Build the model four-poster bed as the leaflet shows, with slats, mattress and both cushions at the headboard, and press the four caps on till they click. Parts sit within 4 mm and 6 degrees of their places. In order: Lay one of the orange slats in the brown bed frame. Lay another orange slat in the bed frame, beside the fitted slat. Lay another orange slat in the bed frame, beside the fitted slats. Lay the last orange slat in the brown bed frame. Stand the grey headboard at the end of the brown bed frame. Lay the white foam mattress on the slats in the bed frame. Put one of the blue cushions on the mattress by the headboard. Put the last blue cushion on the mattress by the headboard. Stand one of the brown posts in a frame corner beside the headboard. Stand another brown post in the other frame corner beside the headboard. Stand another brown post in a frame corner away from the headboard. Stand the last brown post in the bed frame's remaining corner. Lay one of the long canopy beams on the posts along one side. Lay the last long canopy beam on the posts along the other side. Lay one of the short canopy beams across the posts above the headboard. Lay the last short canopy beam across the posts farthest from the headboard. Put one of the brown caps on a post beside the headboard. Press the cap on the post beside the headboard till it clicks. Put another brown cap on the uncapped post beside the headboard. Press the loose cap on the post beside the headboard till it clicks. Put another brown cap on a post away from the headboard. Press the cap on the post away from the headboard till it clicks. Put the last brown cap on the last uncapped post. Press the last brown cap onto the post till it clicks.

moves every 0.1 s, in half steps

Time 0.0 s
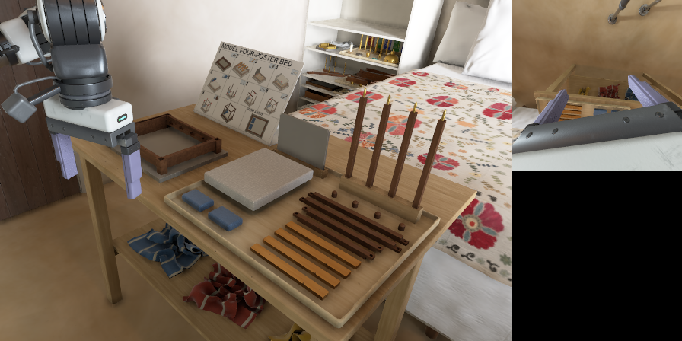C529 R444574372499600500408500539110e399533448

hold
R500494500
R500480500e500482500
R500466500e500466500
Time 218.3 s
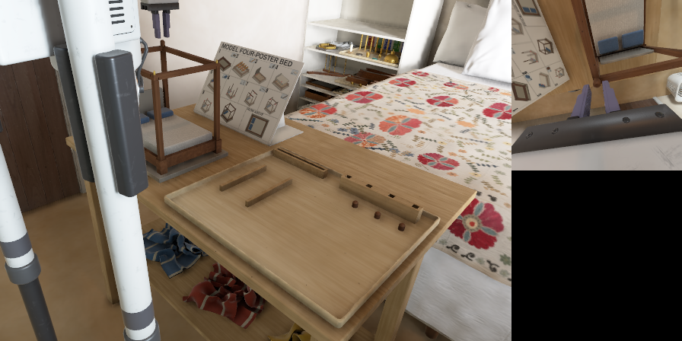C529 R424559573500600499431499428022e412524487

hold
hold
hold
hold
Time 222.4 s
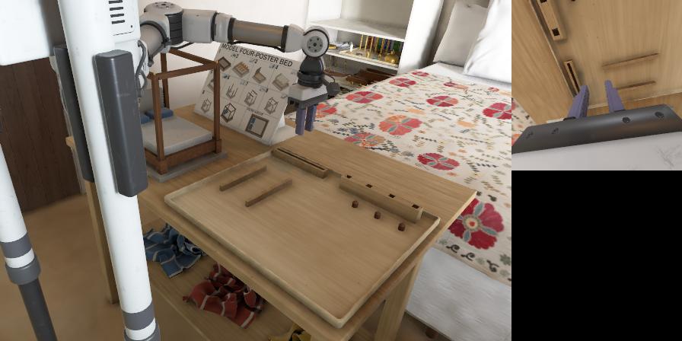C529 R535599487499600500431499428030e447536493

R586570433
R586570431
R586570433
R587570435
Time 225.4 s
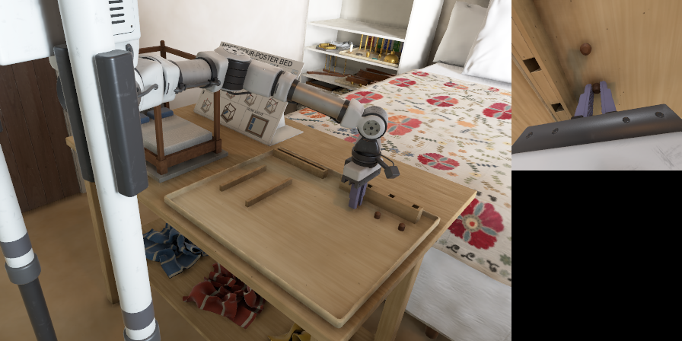C529 R570638460499600500430500428014e485557481

R496474500
R488448505
R461428516
R434424530
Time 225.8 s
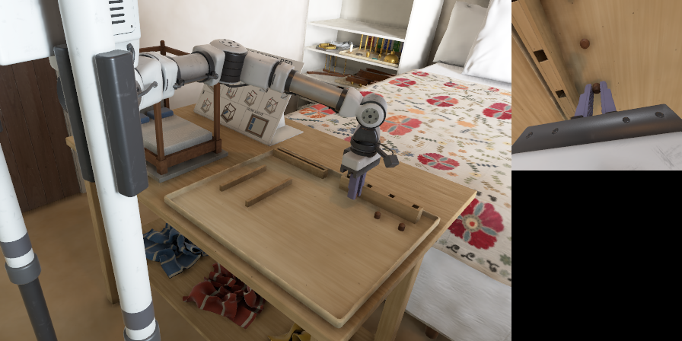C529 R566629461500600500430500428014e481551483

R412426539e406458543
R400430542e396460540
R396432544e394458532
R398430544e393456524
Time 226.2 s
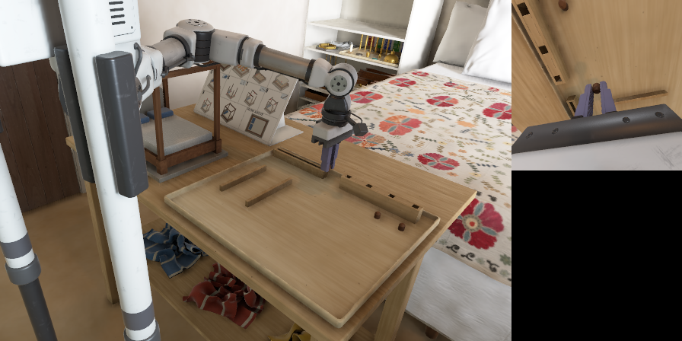C529 R547614469500600500430500428014e460542491

R398432544e393460516
R396430544e386464510
R396432544e386466502
R396432544500498502500
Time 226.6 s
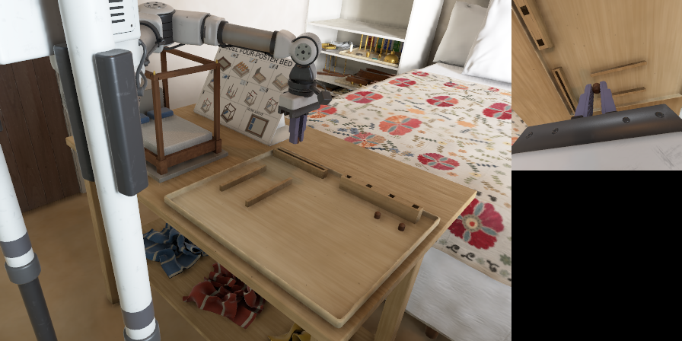C529 R526600478500600500430500428014e437535493

R398432544
R398430544
R398430544
R396430544
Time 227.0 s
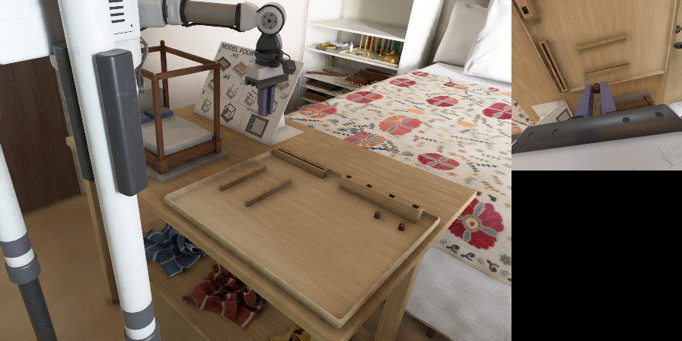C529 R505585487500600500431500428014e415528489

R398430544
R398430544
R398432544
R396434544
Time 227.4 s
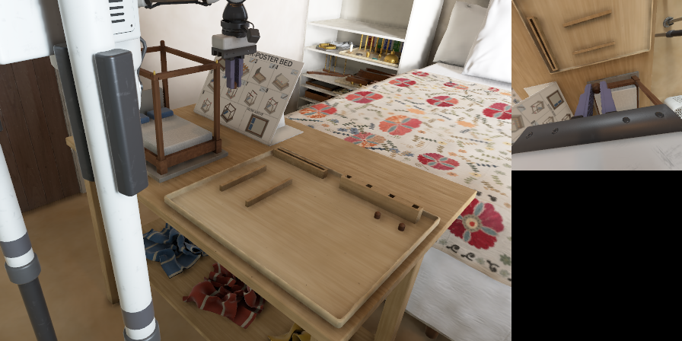C529 R484571496500600500431500428014e396524480

R396440544
R392450546
R388466548e435478440
R387478550e438478437
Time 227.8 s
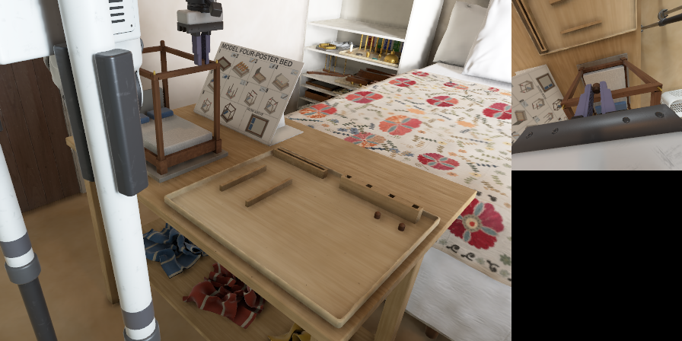C529 R462560505500600500431500428014e381521469

R383488551
R381494551
R381498551e457496450
R381496551e467480450
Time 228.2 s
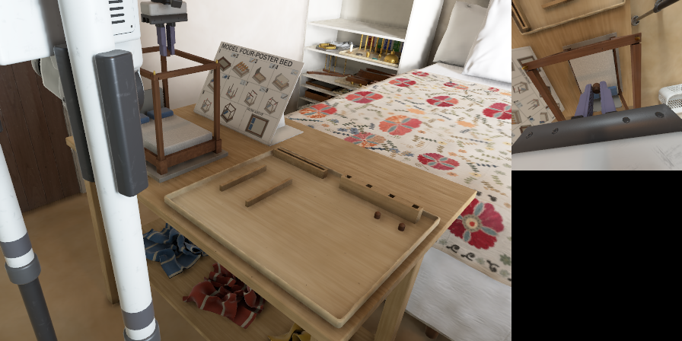C529 R437559516501600500431500428014e370522459

R381494551
R381496551
R381498553
R381498551
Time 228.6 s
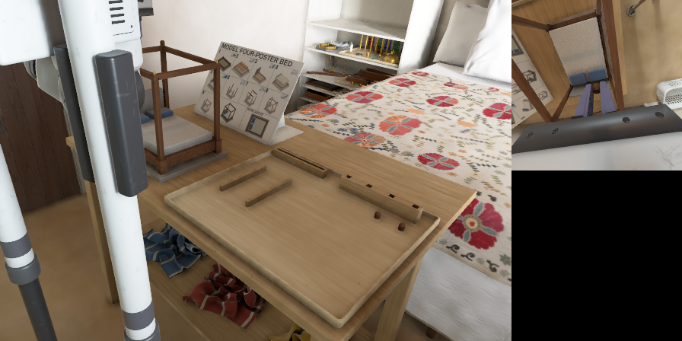C529 R413558526501600500431500428014e365522452

R385496550
R392496546
R422502534
R453508521500500502500
